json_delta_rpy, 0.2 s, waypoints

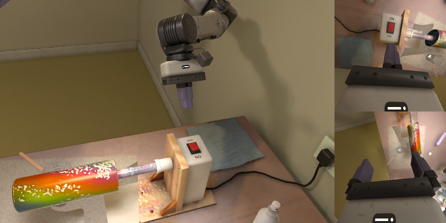R 496 -145 469, 13 55 -82, 99 -7 10, 94. L 625 229 262, 59 0 -81, -1 -100 -1, 0. Camera 1103 3 674, -72 27 -64, 30 95 6

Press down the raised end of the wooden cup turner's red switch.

{"right": {"position": {"x": 0.0, "y": 0.0, "z": -0.1}}, "left": {"position": {"x": -0.4, "y": 0.3, "z": 0.4}, "rotation": {"roll": 0.0, "pitch": 0.0, "yaw": -0.1}}}
